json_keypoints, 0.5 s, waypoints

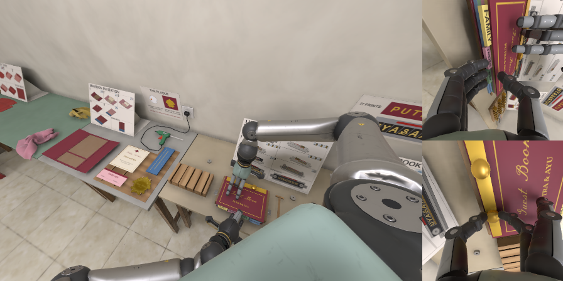R 392 -323 77, -4 4 -100, -57 82 5, 18, tips 0 -18 144, 23 82 144, 0 17 146, -23 89 140. L 258 -231 67, 37 -72 -58, 26 -52 81, 16, tips 0 18 144, 23 -16 147, 0 -16 147, -23 -16 146. Base. Head -26 46. Camera 125 -38 756, 62 -30 -72, -44 -90 0
{"right": {"points": [396.8, -328.0, 196.6, 402.8, -338.8, 75.8, 381.2, -308.0, 77.8], "thumb": [0.0, -18.0, 144.1], "index": [23.0, 82.4, 143.5], "middle": [0.0, 17.4, 146.2], "ring": [-23.0, 88.6, 140.3]}, "left": {"points": [213.2, -144.8, 137.0, 262.5, -240.8, 81.5, 253.2, -221.9, 52.2], "thumb": [0.0, 17.8, 144.4], "index": [23.0, -16.0, 146.5], "middle": [0.0, -16.1, 146.5], "ring": [-23.0, -15.9, 146.3]}, "base": [0.0, 0.0, 0.000], "head": [-0.453, 0.807]}

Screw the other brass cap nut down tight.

{"right": {"points": [396.0, -328.5, 196.5, 397.0, -333.5, 76.1, 385.1, -314.8, 77.3], "thumb": [0.0, 6.4, 132.3], "index": [23.0, 82.1, 143.7], "middle": [0.0, -21.4, 123.3], "ring": [-23.0, 89.0, 140.3]}, "left": {"points": [214.3, -145.5, 137.1, 263.5, -241.9, 82.2, 254.3, -222.8, 52.5], "thumb": [0.0, 18.7, 144.3], "index": [23.0, -8.2, 143.7], "middle": [0.0, -16.7, 146.4], "ring": [-23.0, -16.0, 146.1]}, "head": [-0.452, 0.808]}
